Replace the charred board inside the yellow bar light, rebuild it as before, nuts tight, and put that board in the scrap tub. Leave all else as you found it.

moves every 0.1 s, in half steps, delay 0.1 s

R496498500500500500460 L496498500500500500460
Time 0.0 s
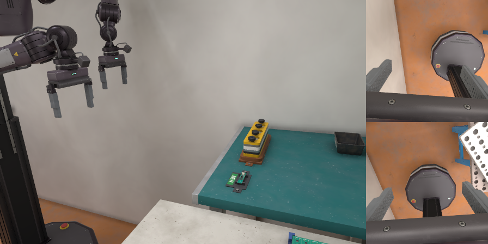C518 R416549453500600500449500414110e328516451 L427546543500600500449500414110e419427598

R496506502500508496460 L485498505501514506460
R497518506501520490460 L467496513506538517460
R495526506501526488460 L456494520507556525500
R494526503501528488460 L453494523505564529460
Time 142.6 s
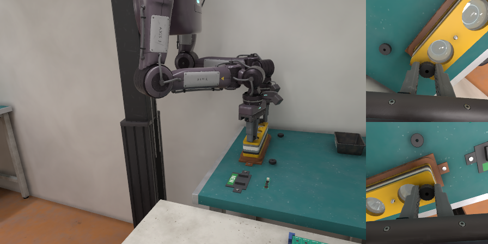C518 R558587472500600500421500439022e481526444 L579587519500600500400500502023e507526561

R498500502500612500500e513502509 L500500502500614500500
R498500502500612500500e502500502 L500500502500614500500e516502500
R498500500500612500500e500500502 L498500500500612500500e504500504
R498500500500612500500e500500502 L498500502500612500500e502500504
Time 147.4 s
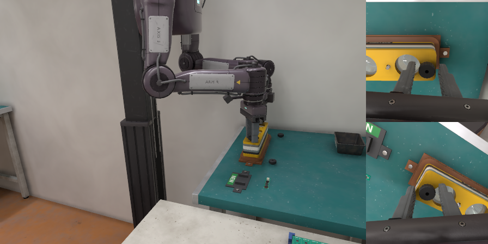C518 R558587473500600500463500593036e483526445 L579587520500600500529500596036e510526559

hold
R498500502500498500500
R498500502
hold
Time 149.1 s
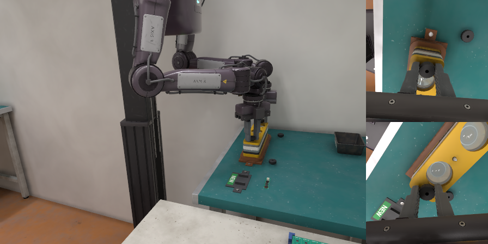C518 R558587473500600500599500514023e474525442 L579587519500600500586500449023e502525565

R498500500500612500500 L498500502500614500500
R498500500500612500500 L500500502502612500500
R498500500500612500500 L500500502502612500500
R498500500500612500500 L500500502502612500500
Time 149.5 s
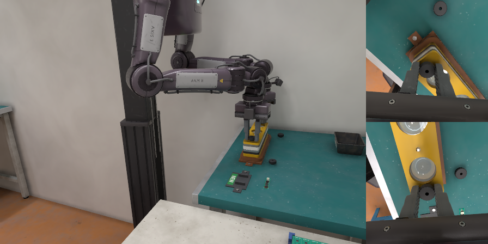C518 R558587473500600500574500433023e473524442 L579587519500600500515500401023e501525565

R498500500500612500500 L498500502502612500500
R498500500500612500500 L498500502502612500500
R498500500500612500500 L500500502502612500500
R498500502500612500500e523504508 L500500502502612500500
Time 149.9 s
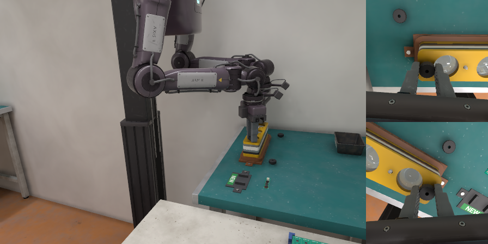C518 R558587473500600500496500400023e475525441 L579587519500600500434500425023e502526563

R498500502500612500500 L500500502502612500500
R498500502500612500500 L500500502500612500500
R498500500500612500500 L500500502500612500500e529504491
R498500500500612500500 L498500502500612500500
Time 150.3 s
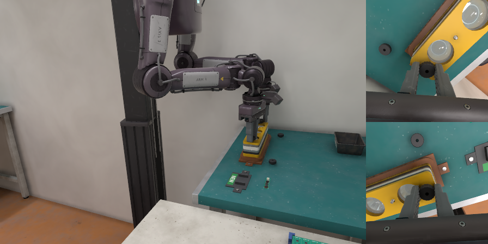C518 R558587473500600500421500439023e480526444 L579587519500600500400500503023e506526561

R498500500500612500500 L498500502500612500500
R498500500500612500500e509502507 L498500502500612500500e516502498
R498500500500612500500e498500500 L498500502500612500500e506500501
R498500500500614500500e498500502 L498500500500612500500e504500502
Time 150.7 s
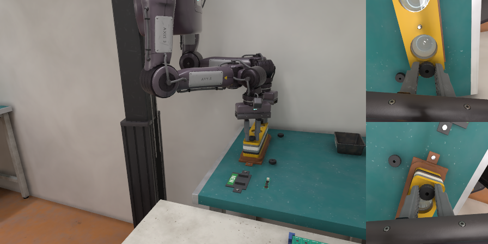C518 R558587473500600500402500521023e483526445 L579587519500600500437500578023e510526560

R498500500500612500500e502500504 L498500500500612500500e502500500
R498500500500612500500e502502504 L498500500500612500500e500502500
R498500500500614500500e500502502 L498500502500612500500e500502498
R498500500500612500500e502500504 L498500502500612500500e504500500
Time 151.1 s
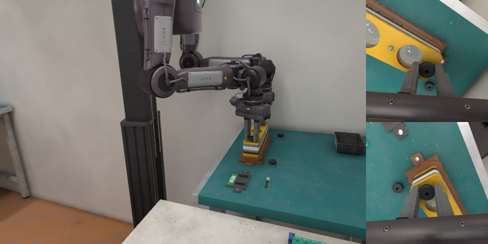C518 R558587473500600500453500588023e483526445 L579587519500600500519500598023e510526560

R498500500500604500513e502500504 L498500502500604500512e502500500
R498498500500564500500 L498500502500564500500
R498498500500522500500 L498500502500522500500
hold
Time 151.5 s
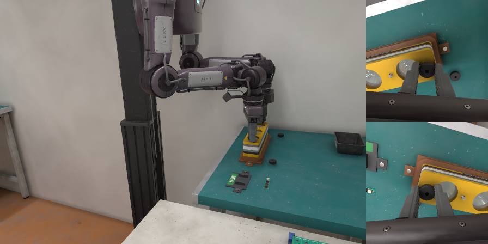C518 R558587473500600500512500599023e483526445 L579588520500600500572500569033e510526560

hold
hold
R498500500500492500500 L498498498500492500500
R498500500500452500500 L498498498500452500500
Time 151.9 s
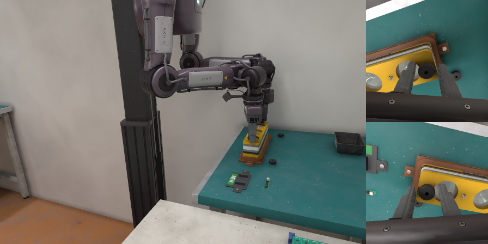C518 R558587473500600500512500599036e483526445 L579587520500600500572500570035e510526560

R498500500500408500500 L498498500500408500500
R498498500500390498500 L496498500500390500500
R496498500500388498500 L498498500500388498500
R498498500500388500500 L498500502500388498500
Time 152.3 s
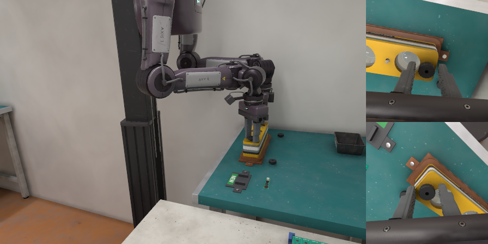C518 R558587473500600500446500584036e479525443 L579587519500600500511500599035e505526562

R498500500500388500500 L500500500500388500500
R500500500502388500500 L498500500500388500500
R500498500502388500500 L498498500500388498500
R498498502500388500500 L498498500500388498500
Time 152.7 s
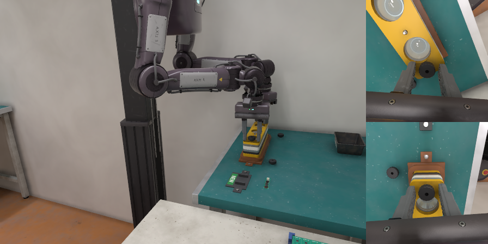C518 R558587472500600500401500513036e475525442 L579587519500600500431500572035e502525564

R498498500500388500500 L498500500500388500500
R498500500500388500500 L498500500500388500500
R498500500500388500500 L500498500500388500500
R498500500500388500500 L500498500500388500500
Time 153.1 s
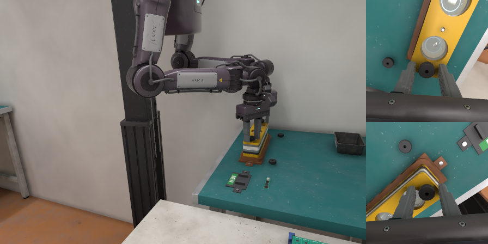C518 R558587473500600500419500441036e474524441 L579588519500600500400500505035e501525565

R498500502502388500500 L498498500500388500500
R498498502502388500500 L498500502500388500500
R498498500500388500500 L498500502500388500500
R498500500500388500500 L498498500502388500500
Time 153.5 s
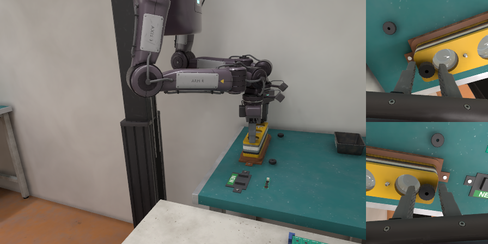C518 R558587473500600500505500400036e474524442 L579588520500600500441500419035e501525564

R500500500500388500500 L500498500502388500500
R500498500500388500500 L500500502500388500500e521504488
R498498500500388500500 L498500500500388498500
R498500502500388500500e527504507 L498498500500388500500
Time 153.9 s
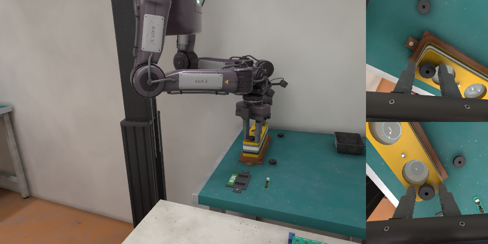C518 R558587473500600500580500440036e476525444 L579587519500600500524500403035e506526563

R498500500500388500500 L498498502500388500500
R498498500500388500500 L498498500500388500500
R498498502500388500500 L498500500500388500500
R498500502500388500500e516502506 L498500500500388500500e509500495
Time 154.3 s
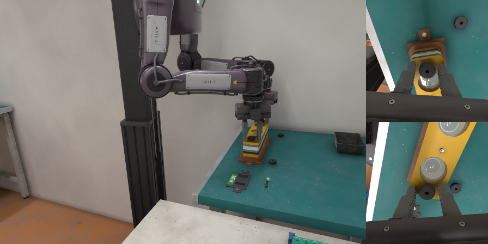C518 R558587473500600500598500522036e483526444 L579587519500600500590500456035e509526559

R498500500500388500500e504500504 L498498500500388500500e501500506
R496498502500390500500e500500502 L498498502500388500500e502500502
R498498502500388500500e500500502 L498498502500388500500e502500498
R498500500500388500500e502500500 L498500502500388500500e502500498
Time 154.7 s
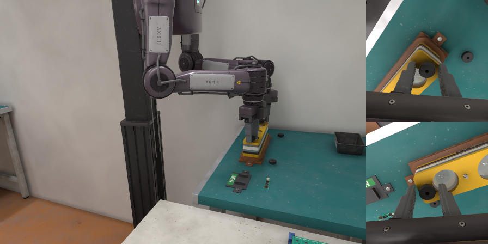C518 R558587473500600500546500589036e483526445 L579587519500600500592500540035e509526559

R498500500500386500500e504500498 L498500500500388500500e502500498
R498498500500386500500e502500498 L498498500500388500500e502500498
R498498500500396500479e500500500 L498498500500396498479e504500496
R498500500500436500500 L498498500500436498500
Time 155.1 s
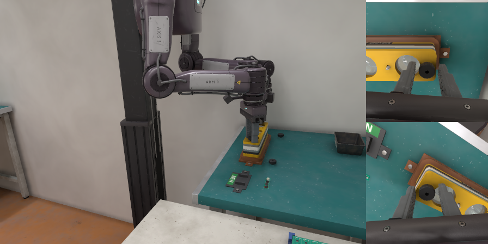C518 R558587473500600500462500593036e483526445 L579587520500600500530500596035e510526559

L498498500500478500500
R500498500500498500500
hold
hold
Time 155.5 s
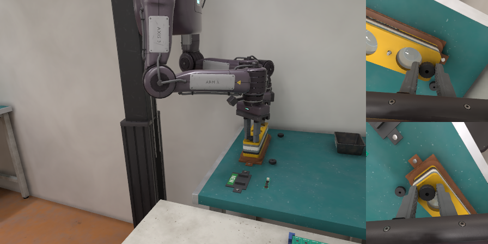C518 R558587472500600500446500584024e483526445 L579587519500600500511500599024e510526559

hold
hold
R498500502500548500500 L498500502500548500500
R498500502500596500500 L498500502500598500500
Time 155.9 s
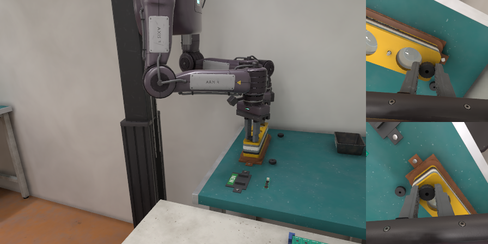C518 R558587472500600500459500591024e482526445 L579587519500600500526500597024e509526559

R498500502500612500500 L498500502500612500500
R498500500500614500500 L498500502500614500500
R498500500500612500500 L498500500500614500500
R498500500500612500500 L498500500500614500500
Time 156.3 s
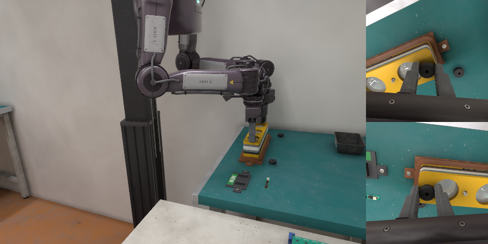C518 R558587473500600500544500590023e477525444 L579587519500600500591500542024e505526563

R498500500500612500500 L498500500500612500500
R498500500500612500500 L498500500500612500500
R498500500500612500500 L498500502500612500500
R496500500500612500500 L498500502502612500500
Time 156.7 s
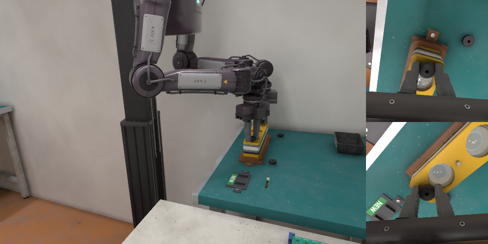C518 R558587473500600500597500525023e474525443 L579587519500600500591500458024e502525564

R496500500500612500500 L498500502502612500500
R496500500500614500500 L498500502500614500500
R498500500500614500500 L498500502500612500500
R498500500500612500500 L498500502500612500500
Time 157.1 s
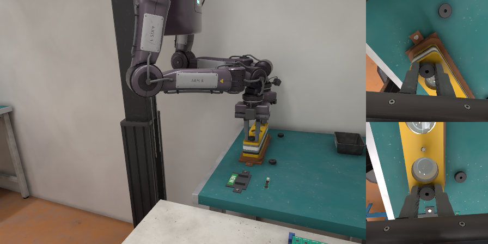C518 R558587473500600500587500451023e473524442 L579587519500600500536500407024e501525565

R498500500500612502500 L498500502502612500500
R498500500500612502500 L498500502502612500500
R496500500500612500500 L498500502500612500500
R496500500500612500500 L498500502500612500500
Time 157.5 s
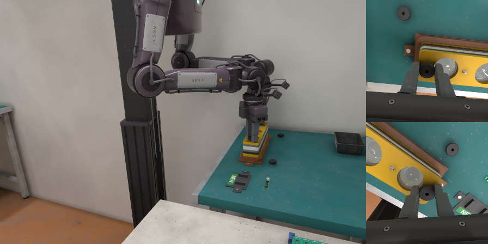C518 R558587473500600500507500400023e475525441 L579587519500600500443500418024e501525564

R498500500500612500500 L498500502502612500500
R498500502500612500500e525504513 L498500502502612500500e525504489
R498500502500612500500 L498500502502612500500
R498500502500612500500 L500500502502612500500
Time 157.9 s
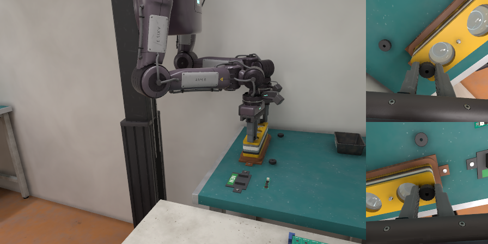C518 R558588472500600500428500430023e479525443 L579587519500600500400500491024e505526562

R498500502500612500500 L500500502500612500500
R498500502500612500500 L500500502500612500500
R498500502500612500500e511502507 L500500502500612500500e518500498
R498500502500612500500e500500500 L500500502500612500500e508500503
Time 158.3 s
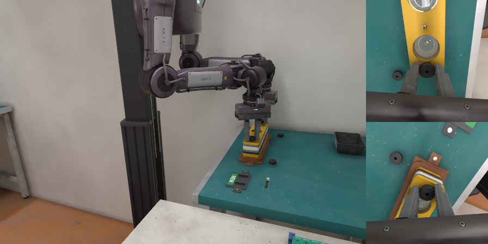C518 R558588473500600500400500510023e482526446 L579587519500600500429500571024e510526560

R498500502500612500500e500500498 L498500502500612500500e504500502
R498500500500612500500e504500500 L498500502500612500500e502500502
R498500500500614500500e504500500 L498500500500612500500e502500502
R498500500500614500500e502500500 L498500500500612500500e504500502
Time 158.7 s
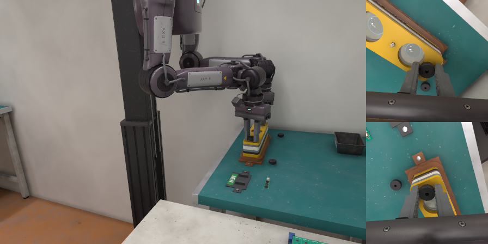C518 R558588473500600500444500583023e482526446 L579587519500600500509500600024e510526560

R498500500500612500500e504500500 L498500500500612500500e504500502
R498498500500604500513e506502503 L498500500500604500512e502500502
R498498500500564500500 L498500500500564500500
R498498500500522500500 L498500500500522500500
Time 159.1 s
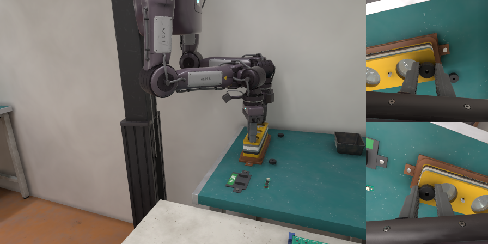C518 R558588473500600500511500599024e483526446 L579587520500600500571500570024e510526560

hold
hold
hold
R500500500500492500500 L500498500500492500500
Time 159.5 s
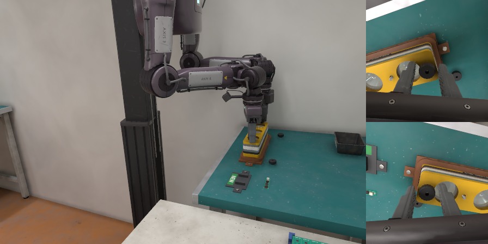C518 R558587473500600500512500599036e483526446 L579588520500600500572500569036e510526561

R500500500500452500500 L500498500500452500500
R498500500500408500500 L498498500500408498500
R496498498500390500500 L496498498500390498500
R496498500500388500500 L496500500500388500500
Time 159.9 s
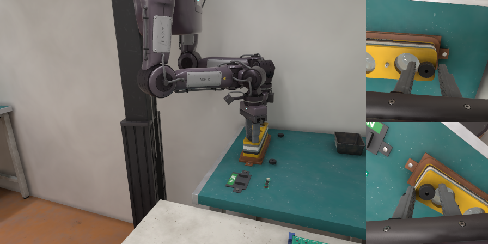C518 R558588473500600500455500589036e480526444 L579587520500600500522500598036e507526562

R498500500500388500500 L498500500500388500500
R500498500502388500500 L500498500500388498500
R498498500502388500500 L498498500500388498500
R498498500502388498500 L498500502500388500500
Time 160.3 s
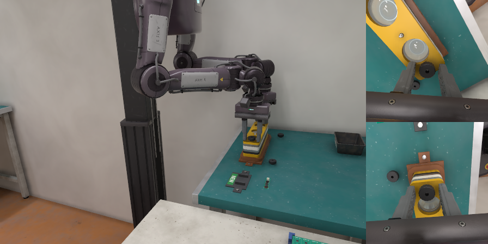C518 R558588473500600500403500523036e476525442 L579588519500600500439500579036e503526563

R498500500500390498500 L498500500500388500500
R498500502500390500500 L498498500500388500500
R500498500500388500500 L498498500500390498500
R500498500500388500500 L500500500500388498500
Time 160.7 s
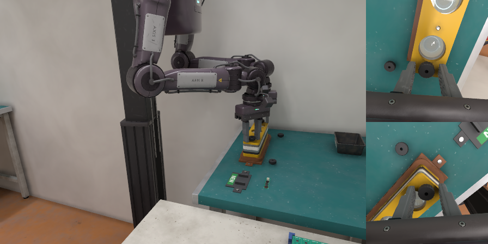C518 R558587473500600500419500441036e474524441 L579588519500600500400500505036e501525565

R498500502500388500500 L500500500500388500500
R496500502500388500500 L498498500500388500500
R498500500500388500500 L498498500500388500500
R498498500500388502500 L498498502500388500500
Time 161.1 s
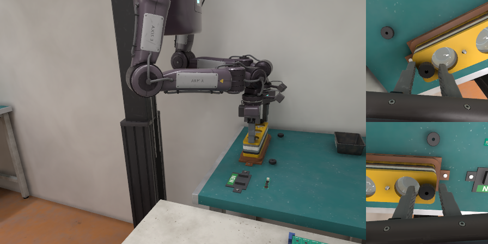C518 R558588473501600500494500400036e473524441 L579588519500600500432500426036e501525565

R500498500500388502500 L498500500500388500500
R500500500500388500500 L500500500500388500500
R498500500500388500500e519504510 L500498500500388500500e523504488
R498498500500388500500 L498498500500388500500
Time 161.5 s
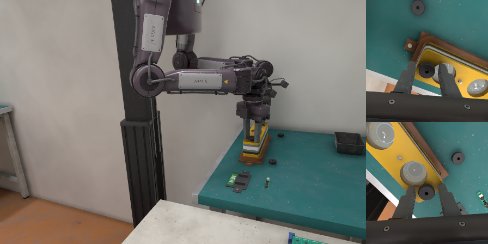C518 R558588473500600500572500431036e476525443 L579588520500600500513500401036e504526563

R498498500500388500500 L498500500500388500500
R498500502500388500500 L498500502502390500500
R498500502500388502500 L498498502502388500500
R498500500500388502500 L498498502500388500500
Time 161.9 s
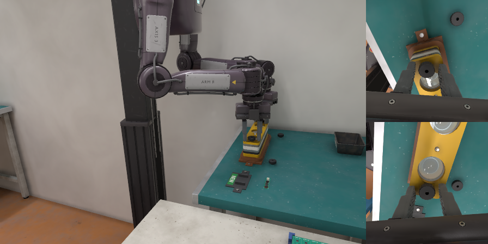C518 R558588472500600500599500512036e481526444 L579588520500600500584500446036e509526560

R498498502500388500500e516502504 L498500500500388500500e505500490
R498498502500388500500e502500502 L498500500500388500500e498500502
R496500500500388500500e500500504 L496498502500388500500e500500500
R498500502500388500500e500500502 L498498502500388498500e502500498
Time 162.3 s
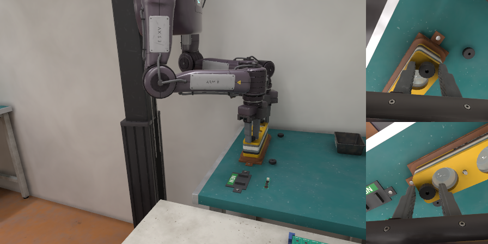C518 R558588472500600500555500583036e483526444 L579588520500600500596500529036e509526559

R498498502500388500500e502500500 L500498500500386498500e500500498
R498498500500388500500e504500500 L500498500500388500500e500500498
R500500500500386500500e502500500 L498498500500388500500e500500498
R500500500500394500479e500500500 L498500500500394500479e505500494
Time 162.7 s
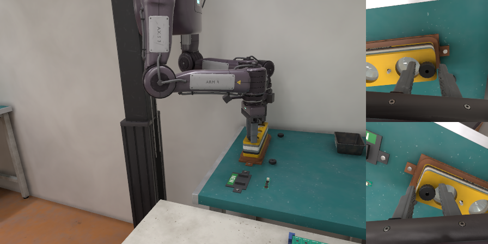C518 R558588473500600500472500596036e483526444 L579588520500600500539500592036e509526559

R498498500500436500500 L498500500500434500500
L498498500
R498500500500498500500
hold
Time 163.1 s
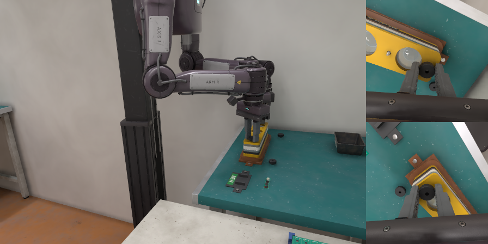C518 R558587473500600500446500584024e483526445 L579588519500600500511500599024e510526558

L498498500500500500500
hold
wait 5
R498500500500546500500 L498498500500548500500
R498500500500594500500 L498498500500594500500
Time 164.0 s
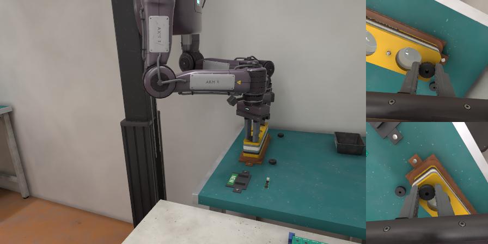C518 R558587473500600500459500591024e482526445 L579588519500600500526500597024e509526559

R498500500500608500500 L496498500500608500500
R498500502500610500500 L496498500500610500500
R498500502500610500500 L498498500500608500500
R498500500500610500500 L498498500500610500500
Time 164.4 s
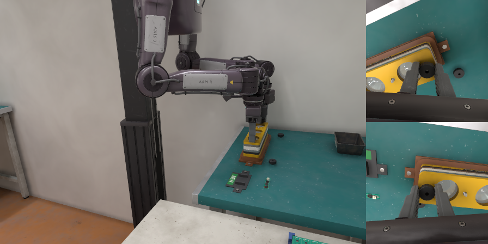C518 R558587473500600500542500591024e477525444 L579588519500600500589500545024e505526563

R498500500500608500500 L498498500500610500500
R498500500500608500500 L498498500500608500500
R498500500500610500500 L498498500500608500500
R498500500500610500500 L498498500500610500500
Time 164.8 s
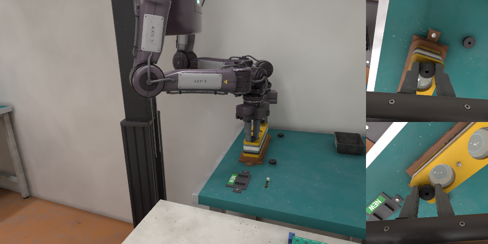C518 R558588473500600500596500529024e474525443 L579588519500600500593500462024e502525565

R496500500500608500500 L498498500500610500500
R496500500500608500500 L498498502500608500500
R496500500500610500500 L498498502500608500500
R496500500500610500500 L498498502502610500500
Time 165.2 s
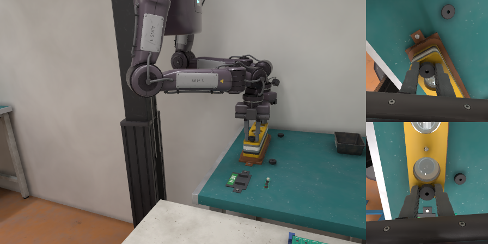C518 R558588473500600500585500447024e473524442 L579588519500600500533500405024e501525565

R498500500500608500500 L498498500502610500500
R498500500500608500500 L498498500502608500500
R498500500500610500500 L498498502502610500500
R498500500500610500500 L498498502502610500500
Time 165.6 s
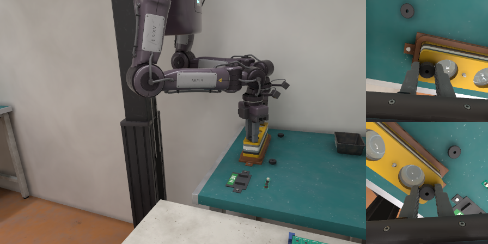C518 R558588473500600500516500401024e474525442 L579588519500600500450500413024e501525564

R498500502500610500500 L498498502502610500500
R498500502500610500500 L498498500500610500500
R498500502500610500500e525504513 L498498500500610500500e525504489
R498500502500610500500 L498498500500610500500
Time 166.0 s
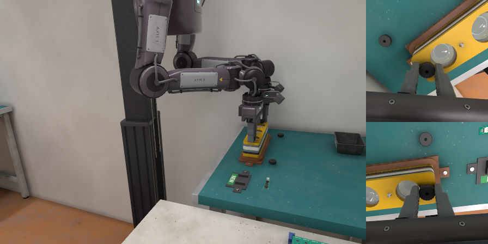C518 R558588472500600500437500422024e478525443 L579588519500600500402500479024e505526562

R498500502500610500500 L498498500500612500500
R498500502502612500500 L496498500500610500500
R498500500502612500500e516502518 L496498500500610500500
R498500500500610500500e507502507 L496498500500612500500e513500495
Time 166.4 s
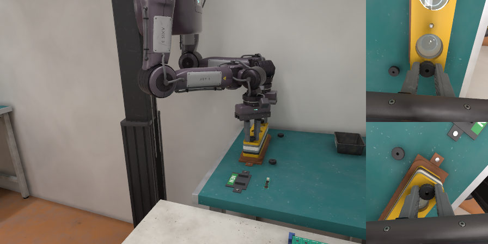C518 R558588473500600500400500496023e482526446 L579588519500600500419500559022e511526561

R498500500500612500500e504500502 L496498500500614500500e500500498
R498500500500612500491e502500504 L494498499500614500500e500500500
R498500502500612500500e504500504 L494498501502612500500e498500498
R498500502498614500500e502500504 L496500502502612500500e500500498
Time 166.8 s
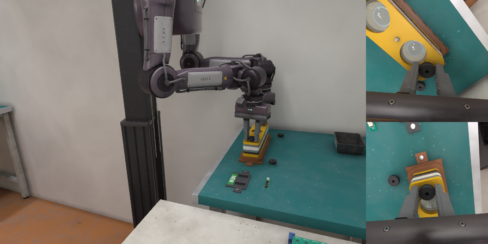C518 R558588472500600500430500572025e482526446 L579588519500600500491500600024e510526561

R498500502500614500500e502500504 L498500502500614500500e502500498
R498500502500604500500e502500504 L500500502500604500500e502500498
R498500500500564500500 L498498502500566500500
R498500502500524500500 L498498502500524500500
